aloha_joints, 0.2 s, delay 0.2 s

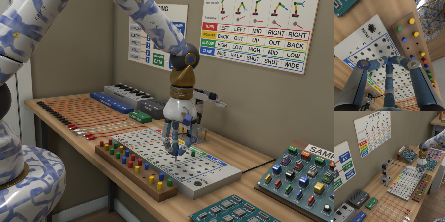R joints 8 28 -8 105 5 47 -139, 495 -113 67, 0 0 -100, -50 87 0, 7, tips 0 -12 146, 10 6 146, -9 5 146. Torso joints 501. Base. Camera -33 -687 415, 62 73 -29, 78 -63 7
[0.142, 0.491, -0.141, 1.838, 0.087, 0.822, -2.418, 0.05, 0.000, -0.012, 0.146, 0.010, 0.006, 0.146, -0.009, 0.005, 0.146, 0.501, 0.000, 0.000, 0.000]

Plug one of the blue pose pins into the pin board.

[0.167, 0.702, -0.150, 1.473, 0.114, 0.974, -2.438, 0.00, 0.000, 0.000, 0.140, -0.005, -0.003, 0.136, 0.005, -0.003, 0.136, 0.502, 0.000, 0.000, 0.000]
